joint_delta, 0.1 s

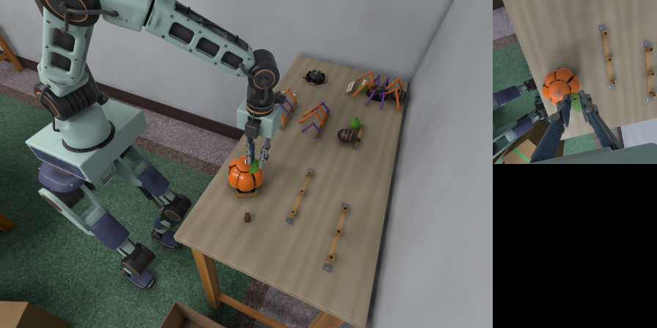R joints 8 32 32 96 -20 58 -59, 524 135 959, 0 -1 -100, 100 0 0, 21. Torso joints 335. Base. Camera 720 -367 1569, -27 59 -76, 90 43 1

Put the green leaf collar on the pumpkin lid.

R498473505550507476516488
